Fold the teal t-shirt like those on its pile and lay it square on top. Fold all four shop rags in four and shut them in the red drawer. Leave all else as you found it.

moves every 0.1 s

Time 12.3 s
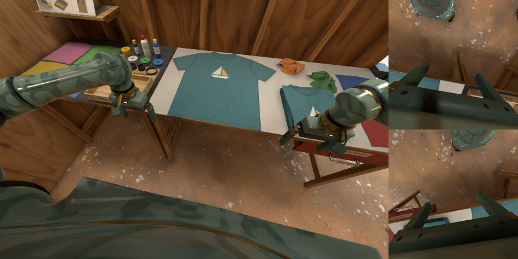C559 R587612305500600500401500515110e631540250 L438612328500600500401500516110e380557287 E509560

E439544
hold
hold
hold
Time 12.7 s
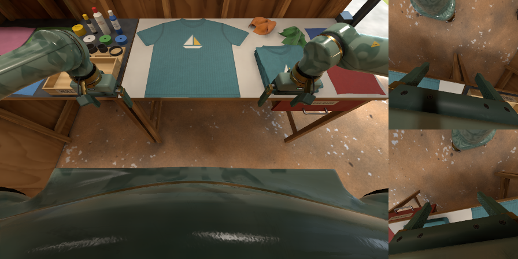C566 R574610319500600500400500500110e626538272 L424610319500600500400500500110e372555269 E500566

hold
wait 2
R497500502500506500496 L502500502500508500496
R495501505500512500492 L505501504500515500492
R494501506500514500500 L506501505500519500500
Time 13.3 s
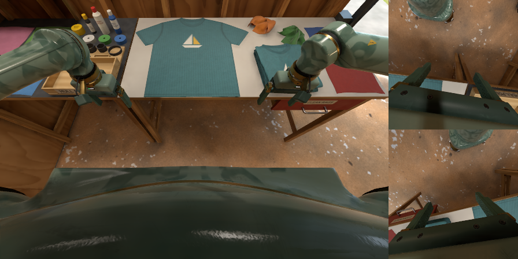C566 R573610320500600500400500508102e626538274 L425610320500600500401500511102e373555270 E500566

R494501506500514500496 L506501506500519500496
R494501505500514500500 L506501505500519500500
R494501506500514500496 L505502505500519500496
R493501506500514500500 L506502505500519500500
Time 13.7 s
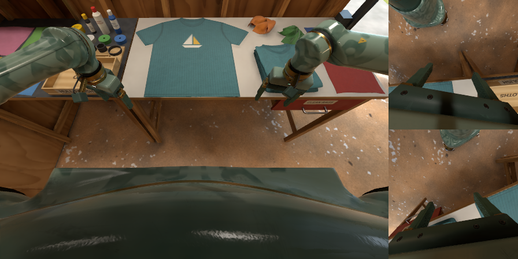C566 R570610323500600499404500528094e623540277 L427610322500600500407500537094e375557273 E500566

R493501506500514500496 L506501506501519500496
R494501506501514500500 L506501505501519500500
R494501506501515500496 L505501505500519500496
R494501505500515501500 L505501505500519500500
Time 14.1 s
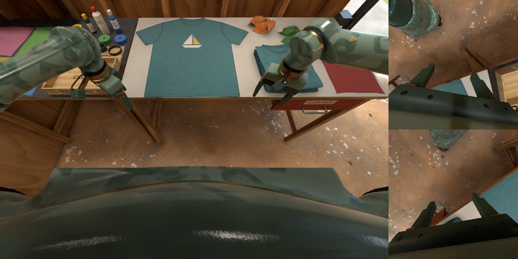C566 R568611326500600500412500547086e621541280 L430611325500600500421500562086e377559275 E500566

R493501505500514501496 L506501506500519500496
R494502506500514500500 L506501505501519500500
R494502506500514500496 L506501505501519500496
R493501506500514500500 L505501505500519500500
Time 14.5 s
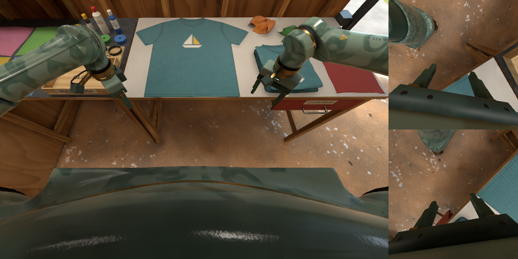C566 R565612328500600500424500564078e619542282 L432612327500600500441500581078e380561277 E500566

R494500506500514500496 L505501505500518501496
R494501506500514500500 L506501505500518501500
R494501505501514500496 L506501505500519500496
R494501505501514500500 L506501506500519500500e507508504
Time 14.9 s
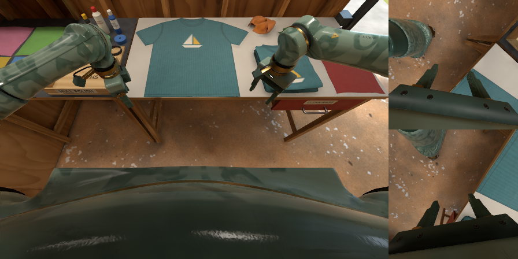C566 R563612331500600500439500579070e617544285 L434612330500600500465500594070e383562280 E500566

R493501505500514500496 L506501505501519500496
R493501506500514500500 L506501505500519500500
R494501506500514500496 L505501505500519500496
R494501506500514500500 L505501505500519500500
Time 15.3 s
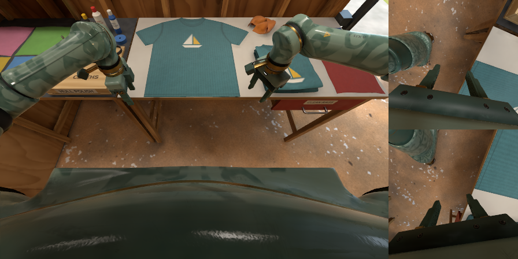C566 R560613333500600500456500590062e614545287 L437613332500600500493500600062e386565281 E500566

R494501506500514500496 L506501505501519500496
R494501506500514500500 L506501506501518500500
R494501505500514501496 L506501505500518500496
R494501505501515501500 L506501505500519500500
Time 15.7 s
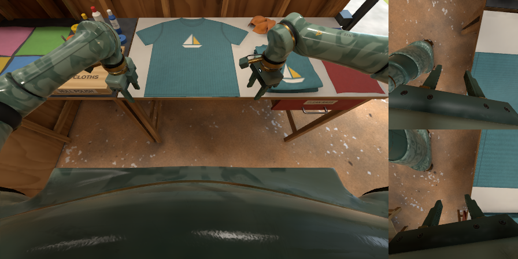C566 R557614336500600499475501597054e611547289 L439614334500600500520500598054e388567283 E500566

R493501506501514500495 L505501505500519500495
R493502506500514500500 L505501505501519500500
R494501505500513500500 L505501505501518500500
R497500503500508500500 L504501503500511500500e506506502
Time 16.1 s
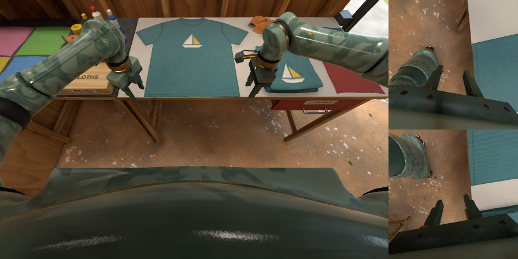C566 R555614338500600500493500600049e609549291 L441614336500600500543500590049e391568285 E500566

L502500501500504500500
R500500500500501500500
hold
hold
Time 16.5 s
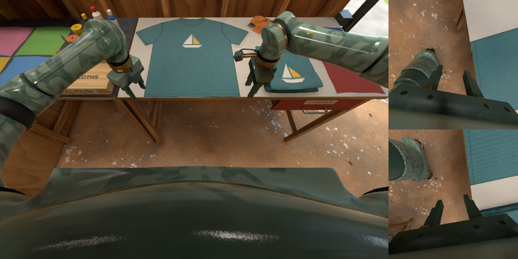C566 R554614339500600500499500600049e608549292 L442614337500600500549500587049e392569285 E500566

hold
R498500499500500501500
R494501498500499503500
R488504496500499506500
R481506493500500510500e501506497
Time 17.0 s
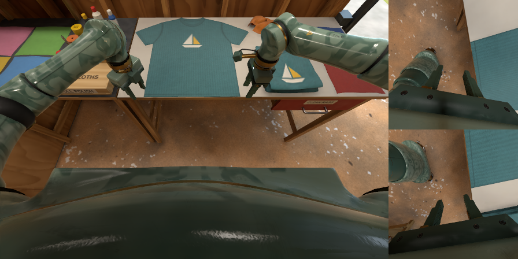C566 R552615338496600500498500600049e608550291 L442614337500600500549500587049e392569285 E500566

R473507491499500513500e502508496
R467506489499500517500e502511495
R460505486499501521500e503515493
R455501485498504524500e504516491
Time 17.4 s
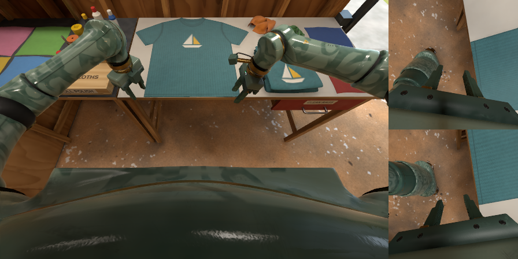C566 R539618334473596498498501600049e609555289 L442614337500600500549500587049e392569285 E500566

R450496484497506527500e502519491
R448490484496508530500e503520489
R448483485495511533500e504521486
R450475488493515535500e504522484
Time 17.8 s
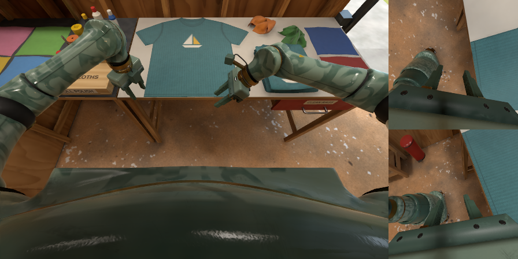C566 R518615327437578499508508599049e610562285 L442614337500600500549500587049e392569285 E500566

R455467492491518537500e504523482
R464462498489521537500e505523481 L500500499
R474459505487524537500e505522480
R485460512484527536500e504521479
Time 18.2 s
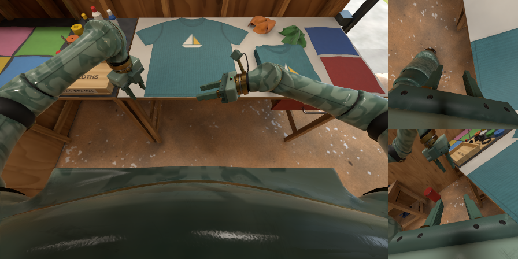C566 R503602326411544510524528593049e611571278 L442614337500600500549500587049e392569285 E500566

R496464517482529535500e503521478
R507471521481530533500
R518479524479532530500
R528489525478532528500e502516478
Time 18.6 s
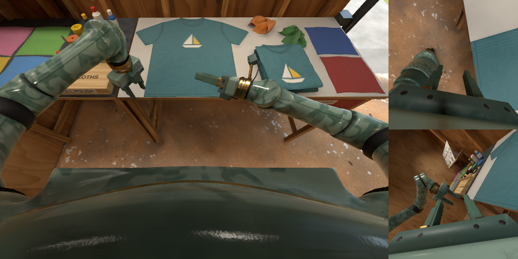C566 R504588335412504548537569562049e613578270 L442614337500600500549500587049e392569285 E500566

R536499523477532526500e500518475
R541510519477532523500e499518475
R544518514477532519500e500514478
R546526508478530516500e501512479
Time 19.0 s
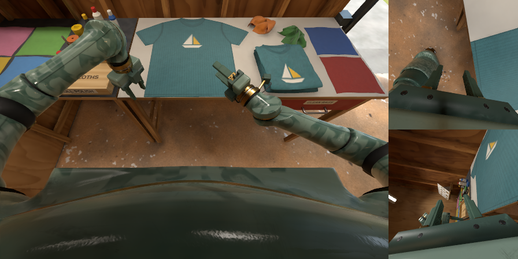C566 R520591343441501581529594519049e613584261 L442614337500600500549500587049e392569285 E500566

R546531502479529514500e501510480
R544532496480527511500e500508482
R540532491481524508500e500507483
R536530487483521505500e500507484
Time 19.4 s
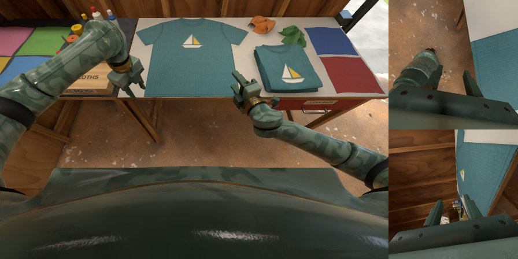C566 R538604342473520594513598483049e614587253 L442614337500600500549500587049e392569285 E500566

R531527485485519504500e500506486
R526524484487516503500e500504488
R521520486490513502500e500503490
R517515488492510501500e500503493
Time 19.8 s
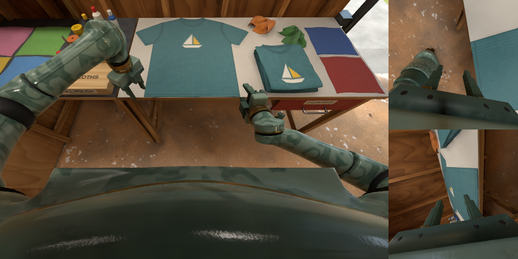C566 R548613337492536593504593465049e614589248 L442614337500600500549500587049e392569285 E500566

R512511491494507500500e500502495
R507506494497504500500
R503502497499502500500
hold
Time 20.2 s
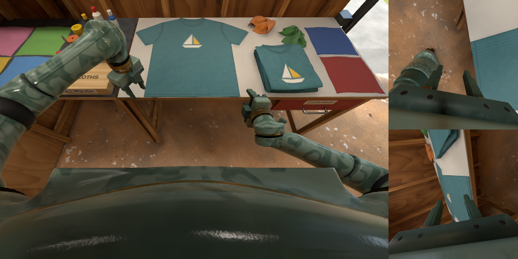C566 R553617334499542591500591458049e614589246 L442614337500600500549500587049e392569285 E500566

hold
R500504503500500500503 L500505502506497499503
R500508505500500500504 L500511503512495497504
R499510505 L499514504514494496500
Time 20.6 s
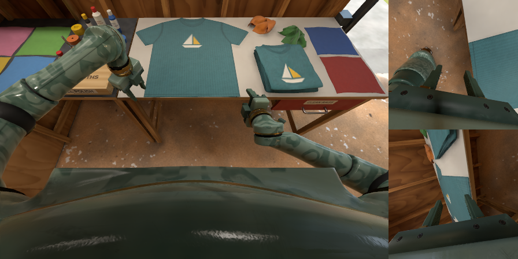C566 R553619335500542591500591458053e614590247 L442617338502600508545492589053e391572282 E500566

R499510505 L499513504515494496500
R500511506 L499512505515493496500
R500511506500500499503 L500512504515494496503
R500511505 L500512504515494496500
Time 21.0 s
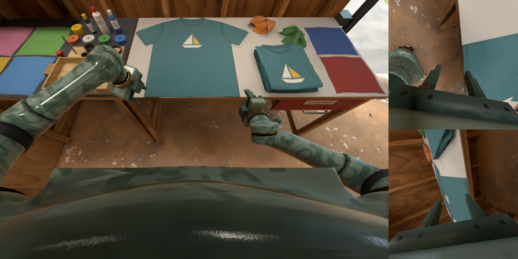C566 R553624337500542591500591458056e612591248 L441622340505596529536471589056e387578273 E500566

R500511505 L499512504515494496500
R500511505 L499512504515493496500
R500511506500500500503 L499512504515493496503
R500510506 L499511504515494496500
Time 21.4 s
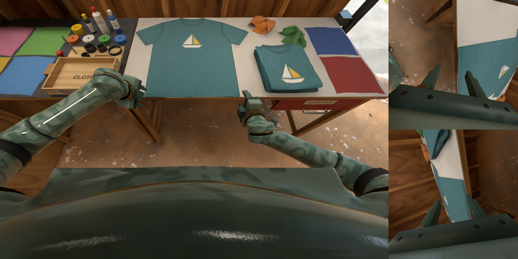C566 R552628339500542591500591458059e610593248 L441627341507588547527453584059e385583264 E500566

R500510506 L498511504515494496500
R500510505 L498511503515494496500
R500511505500500500504 L499511503515493496504
R500511505 L499511503515493496500
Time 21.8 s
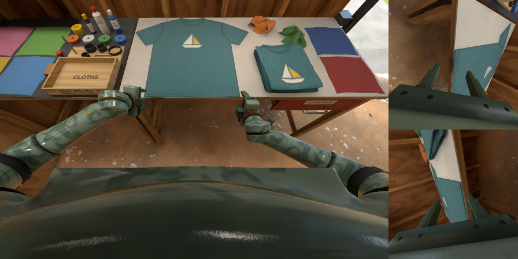C566 R553633342500542591501591458063e608594249 L440633343506574567515433573063e386588256 E500566

R500511506 L498511504515493497500
R500511506 L497511503515494497500
R500510506500500500503 L498510503515494496503
R500510505 L497510503515494496500
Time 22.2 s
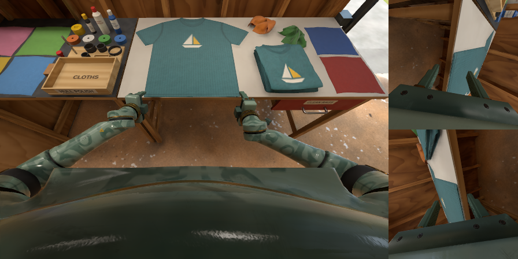C566 R553637345500542591500591458066e606595251 L440638345503558581505419558066e389594247 E500566

R500511506 L498511503514494497500
R500512511 L499512508509496498500
R500512516 L500512515505498500500
R499512518e492501514 L500512520
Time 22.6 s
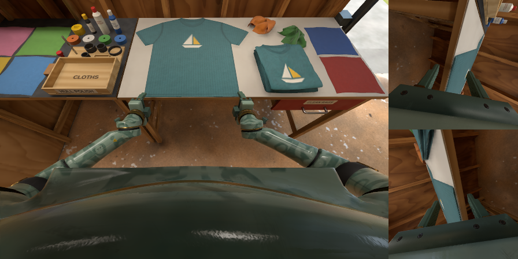C566 R552642348500542591500591458066e603597254 L439642347500547588499412547066e396600244 E500566

R500513518 L500513519502500500500
R500512518 L500513518
R500512517 L500513518502500500500
R499513517 L500512518
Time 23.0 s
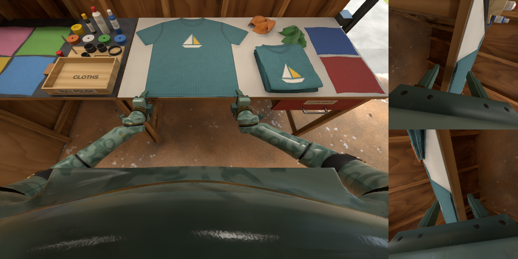C566 R552648357500542591501591458066e599598259 L439648357499544590500410544066e401602249 E500566

R500512517 L501512517501500500500
R500507510 L500507511
R500502503 L500503503
hold
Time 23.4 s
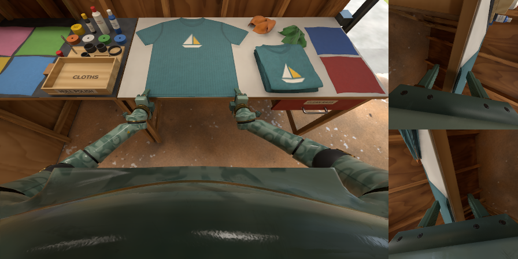C566 R552651362500542591500591458066e595598262 L439652361499543590500410543066e405603252 E500566

hold
R500503500499500500500 L500502500501500500500
R501506500 L500505500
R501507499 L500506499
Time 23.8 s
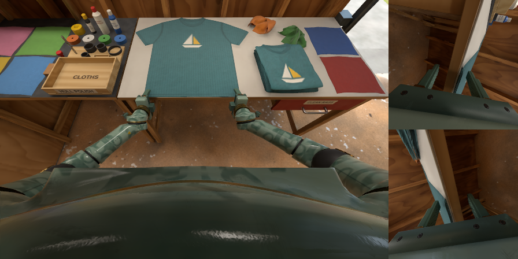C566 R552652362500543590500590457066e595598262 L439652361499542591500409542066e406604252 E500566

R500506499 L499506499500501500500
R500506499 L500506500
R500506499500500501500 L500506500
R500505499
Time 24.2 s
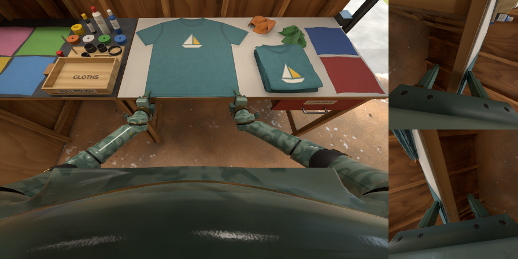C566 R553655362500542591500591458067e593599262 L439655361500542591500409542067e407604253 E500566

L500504499
hold
hold
hold
hold
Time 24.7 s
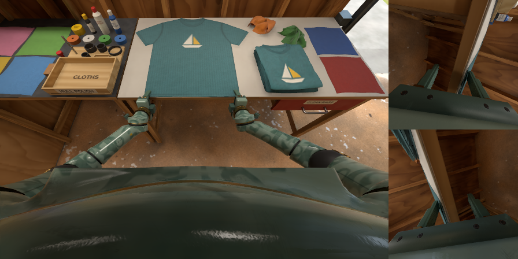C566 R552655362500541591500591459068e593599262 L439655362500541591500409541068e407604253 E500566

R500504496 L500503496
R500504493 L500503493
R501504490 L500503490
R501504489 L499503489
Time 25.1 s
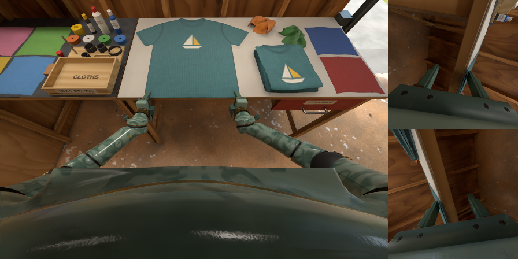C566 R553655360500541591500591459068e594600261 L439655359500541591500409541068e407604251 E500566

R500504489 L499503490
R500504490 L499503490
R500504490 L500503490
R501504490 L500503491
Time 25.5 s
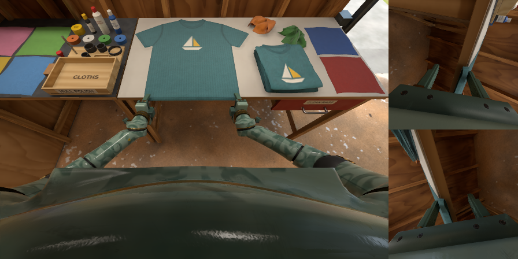C566 R552655356500541591500591459068e595600258 L439655356500541591500409541067e405605248 E500566

L500503493
hold
R500504498
L500503499
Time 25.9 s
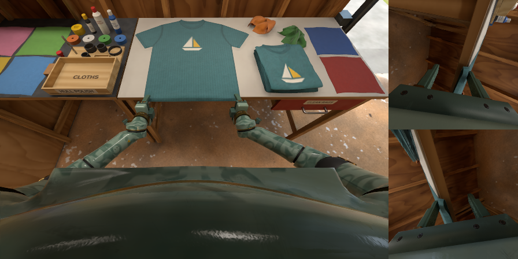C566 R552655355500541591500591459068e596600257 L439655355500541591500409541068e405605247 E500566

hold
hold
hold
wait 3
R500503498498500500490 L500503499499500500490
